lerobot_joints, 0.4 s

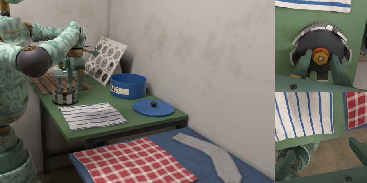R joints 100 46 -78 124 141 -125 96, 407 -176 187, 0 0 -100, 43 -90 0, 110. L joints 95 34 -99 136 110 -102 56, 322 106 63, 0 0 -100, -98 -21 0, 38. Torso joints 275. Base. Camera 541 -1266 537, 11 94 -32, 99 -9 7
{"right_j1.pos": 100.2, "right_j2.pos": 46.1, "right_j3.pos": -77.6, "right_j4.pos": 123.6, "right_j5.pos": 140.9, "right_j6.pos": -124.8, "right_j7.pos": 96.1, "right_grip.pos": 100, "left_j1.pos": 94.7, "left_j2.pos": 33.8, "left_j3.pos": -99.1, "left_j4.pos": 135.6, "left_j5.pos": 110.0, "left_j6.pos": -102.3, "left_j7.pos": 56.5, "left_grip.pos": 35, "t1.pos": 275.2, "forward.pos": 0.0, "left.pos": 0.0, "turn_left.pos": 0.0}

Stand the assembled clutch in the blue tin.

{"right_j1.pos": 100.2, "right_j2.pos": 46.1, "right_j3.pos": -77.6, "right_j4.pos": 123.5, "right_j5.pos": 140.8, "right_j6.pos": -124.8, "right_j7.pos": 96.1, "right_grip.pos": 100, "left_j1.pos": 93.6, "left_j2.pos": 34.0, "left_j3.pos": -98.1, "left_j4.pos": 135.5, "left_j5.pos": 110.3, "left_j6.pos": -103.5, "left_j7.pos": 56.5, "left_grip.pos": 0, "t1.pos": 275.4, "forward.pos": 0.0, "left.pos": -0.1, "turn_left.pos": 0.0}
